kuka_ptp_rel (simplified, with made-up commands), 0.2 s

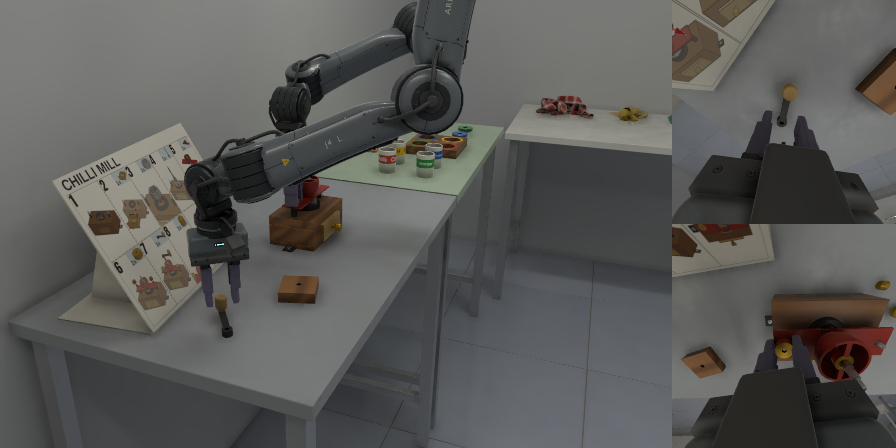R joints 30 -9 -50 47 -47 -67 82, 414 80 113, 0 0 -100, 21 -98 0, 24. L joints -2 9 25 72 -30 -72 -44, 363 437 62, 0 0 -100, -74 -68 0, 34. Torso joints 742. Base. Camera -202 1199 581, 38 -84 -38, -91 -42 0

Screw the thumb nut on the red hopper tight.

R: PTP_REL {A1 -4.49, A2 -0.38, A3 4.76, A4 3.76, A5 9.56, A6 -4.82, A7 12.97}
R: GRIP(0.4)
